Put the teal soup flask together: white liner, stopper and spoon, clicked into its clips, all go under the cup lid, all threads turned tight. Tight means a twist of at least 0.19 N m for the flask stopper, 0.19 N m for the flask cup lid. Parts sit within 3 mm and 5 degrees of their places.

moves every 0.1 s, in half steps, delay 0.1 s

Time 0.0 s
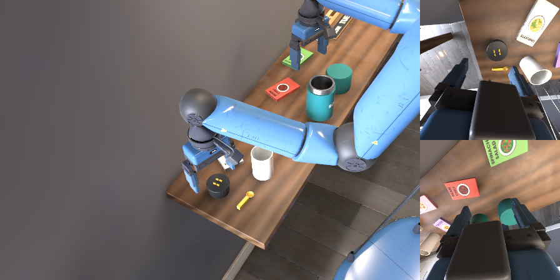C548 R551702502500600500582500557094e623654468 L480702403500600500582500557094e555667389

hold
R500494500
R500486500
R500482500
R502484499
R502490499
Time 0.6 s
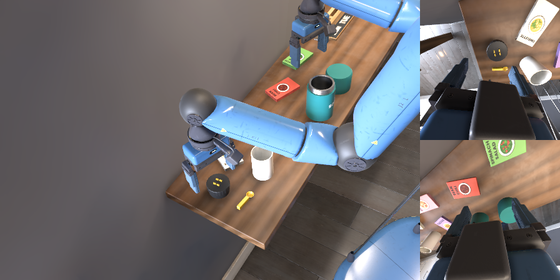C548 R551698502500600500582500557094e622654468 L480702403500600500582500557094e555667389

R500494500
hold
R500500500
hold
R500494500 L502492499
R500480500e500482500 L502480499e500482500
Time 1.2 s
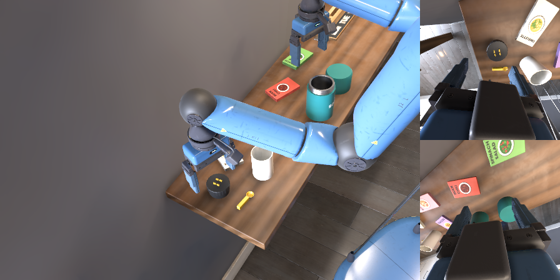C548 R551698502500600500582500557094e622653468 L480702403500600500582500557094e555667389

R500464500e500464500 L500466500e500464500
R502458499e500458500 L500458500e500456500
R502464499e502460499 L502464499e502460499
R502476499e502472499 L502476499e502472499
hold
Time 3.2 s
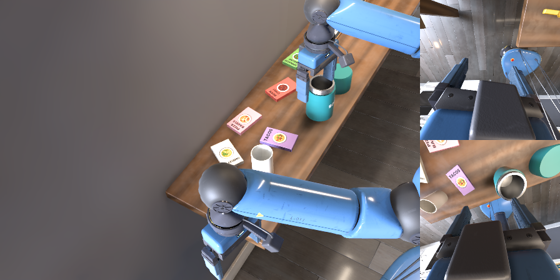C548 R548688451500600501572500570094e623644429 L494692341500600501572500570094e570657339

hold
hold
hold
hold
hold
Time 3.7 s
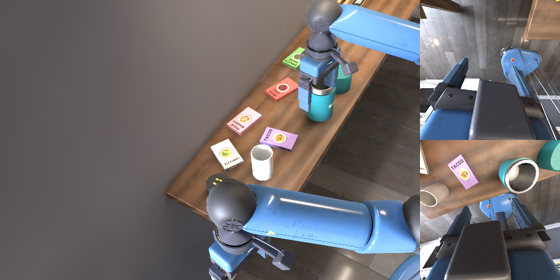C548 R547688449500600500571500571094e624644428 L495692339500600500571500571094e571657337

hold
hold
hold
hold
R516504510502500508500 L503500523499500503460
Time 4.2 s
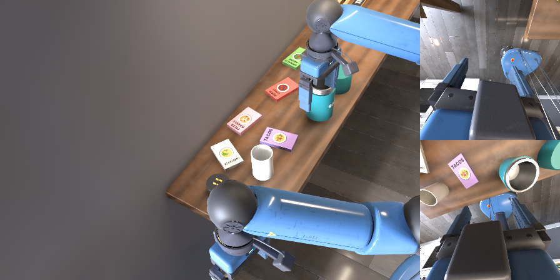C548 R548688448500600500571500571094e624644428 L495692338500600500571500571094e571657337

R538506517504500518500 L507500546500500504460
R562510525507500528500 L514498573502500504460
R579516532509500536500 L519494598
R585522536510500538500 L522496612501500502460
R578522535511500535500 L520500617500500500460
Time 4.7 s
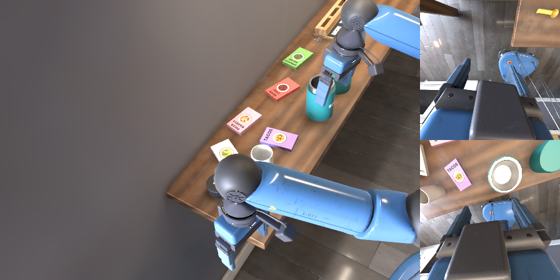C548 R562691455477597506569512571094e651658423 L498692357498600500571502571070e574658343

R557518525509500527500 L519502615502500499460
R534514514506500517500 L518502616502500499465
R514508506502500508500 L518506616501500497500
L518506616
L518508616501500497500
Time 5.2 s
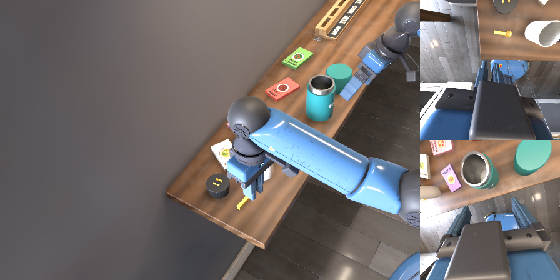C548 R574695460459591511566521572094e666661418 L503692386498600500571501571013e572656351

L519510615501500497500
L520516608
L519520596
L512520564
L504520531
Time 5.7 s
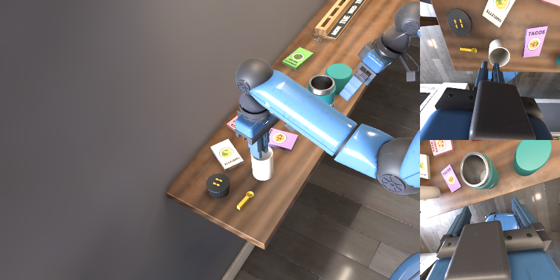C548 R574695460459591511566521572094e666661418 L509696416500600499571501571013e568651365

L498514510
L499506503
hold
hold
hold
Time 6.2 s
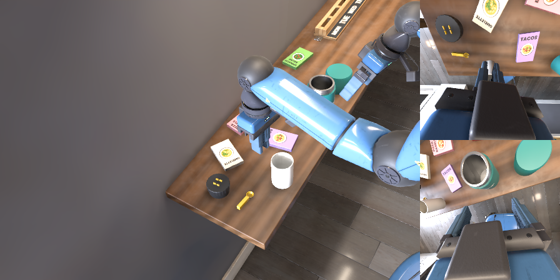C548 R573695460460591511566521572094e666661418 L509700421500600500571500571013e568651367

L513494491
L530488479
L548486467
L556490461
L541502471
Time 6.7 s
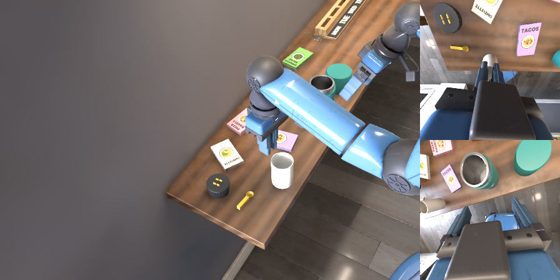C548 R573695460460591511566521572094e666661418 L517697416500600500571500571013e576655360

L520514486
L507514496499500498500
L502508499
hold
L500500500
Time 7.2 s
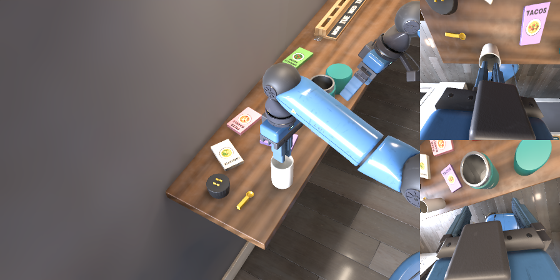C548 R573695460459591511566521572094e666661418 L522700412500600500571500571013e578657358

hold
hold
hold
L500510500
L500522500
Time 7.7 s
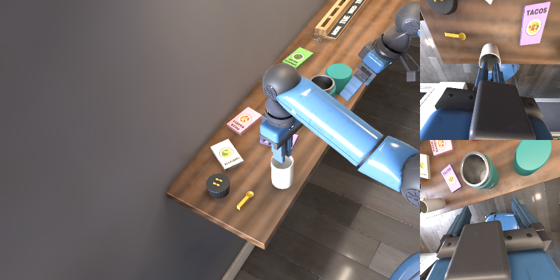C548 R574695460459591511566521572094e666661418 L522700412500600500571500571013e578657358

L502528499
L502524499500500500510
L502514499
hold
hold
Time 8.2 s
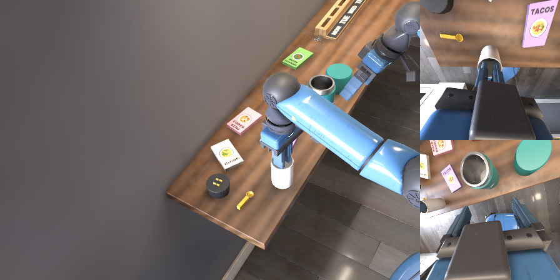C548 R574695460459591511566521572094e666661418 L522706412500600500571500571020e579657357

hold
hold
L500478500501502502500
L498454501504504503500
L502440508505512506500
L507434519506520508500
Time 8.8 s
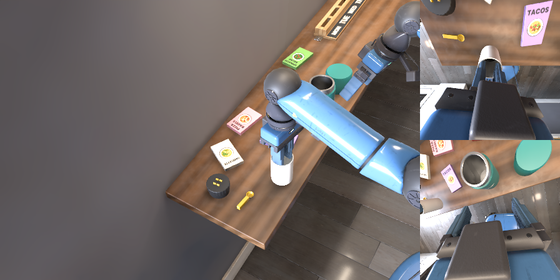C548 R573695460460591511566521572094e666661418 L522699413498600502573500569021e579657357

L525434546506528508500
L539436574506534508500
L548442592505536506500
L553448598504538504500
L557454601504538503500
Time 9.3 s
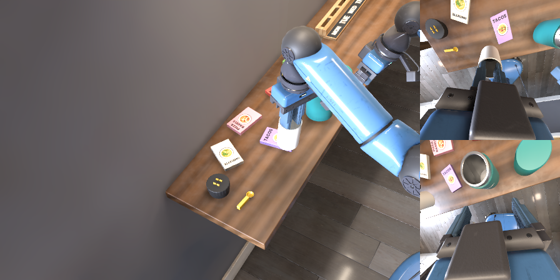C548 R574695460460591511566521572094e666661418 L531682430493599509590502544021e579654367

L559460600501536502500
L559466600497538499500
L559474600495538498500
L558484598495536498500
L553494588495532498500
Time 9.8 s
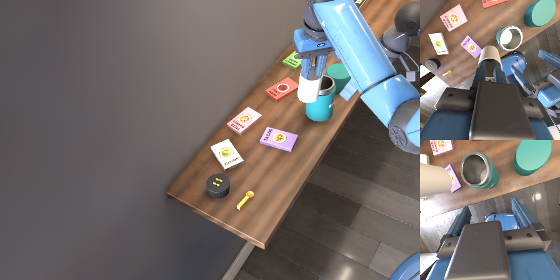C548 R573695460460591511566521572094e666661418 L546673456495599509599503513021e579646383

L536506558491520496500
L520516526487510496500
L506514508491504496500
L500506500496502497500
hold
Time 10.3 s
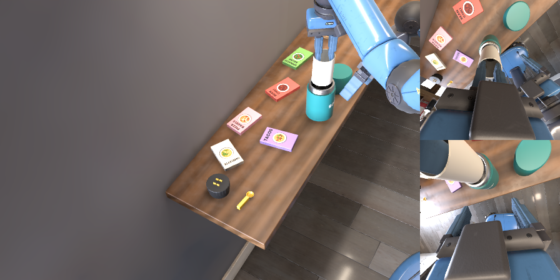C548 R574695460459591511566521572094e666661418 L555675470500600500600500495021e580637396

hold
hold
hold
L502510499
L501522497
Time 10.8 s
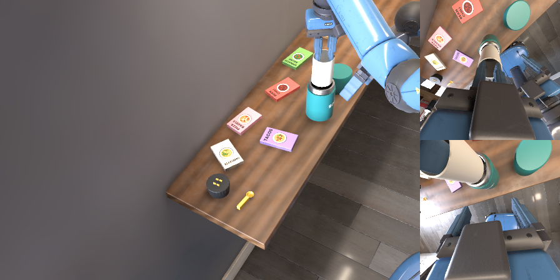C548 R574695460459591511566521572094e666661418 L555675469500600500600500495021e580637396

L501534497
L500544500
L500558500
L500566500
L500570500
